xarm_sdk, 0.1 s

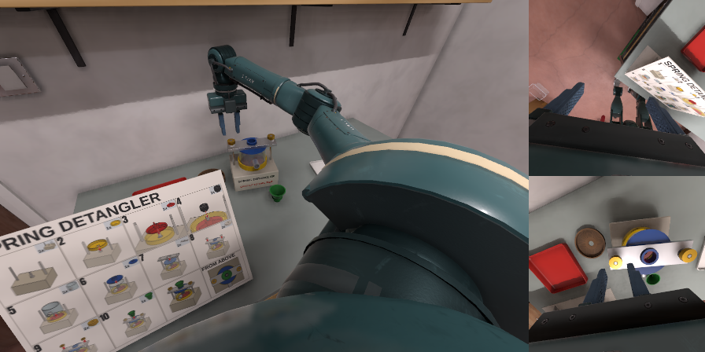R 549 -465 224, 0 1 -100, -51 -86 -1, 36. L 464 230 390, 0 0 -100, 0 -100 0, 110. Base. Head -51 41. Camera 82 -65 552, 47 -58 -66, -78 -63 0
right.set_servo_cartesian([549.4, -465.2, 224.0, -179.5, 0.3, -30.7])
right.set_gripper_position(278)
left.set_servo_cartesian([463.6, 230.1, 389.8, 180.0, 0.0, 0.0])
left.set_gripper_position(850)
base.move(0.0, 0.0, 0.0)
head.move(-51.2, 41.5)

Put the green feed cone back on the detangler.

right.set_servo_cartesian([551.1, -463.5, 214.3, -179.3, 0.2, -31.0])
left.set_servo_cartesian([463.6, 229.9, 389.8, 180.0, 0.0, 0.0])
base.move(-0.2, -0.2, 0.0)
head.move(-51.0, 41.4)
